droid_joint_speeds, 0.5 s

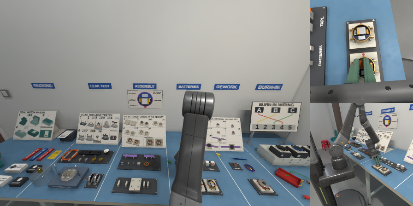R joints 4 40 110 118 -36 125, 421 -109 49, 14 -52 -84, -97 -26 0, 9. Torso joints 460. Base. Camera -79 27 742, 89 28 -35, 30 -96 0

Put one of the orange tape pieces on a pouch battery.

[0.00, 0.00, 0.00, 0.00, 0.00, 0.00, 0.81, 0.000, 0.000, 0.000, 0.000]
